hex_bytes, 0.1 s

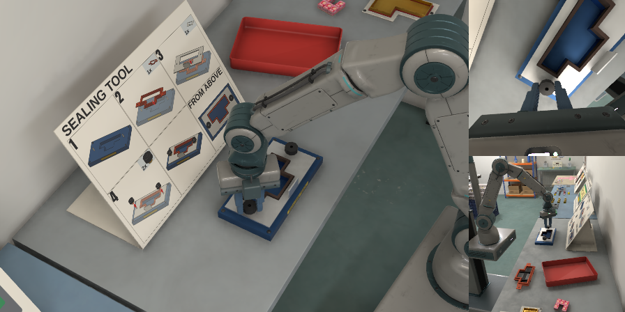R -7 1147 847, 0 100 0, 99 0 15, 27. Base. Camera 1194, -2 76 65, 100 3 0

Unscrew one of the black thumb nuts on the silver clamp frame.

8008008007FC803521CF3800800800
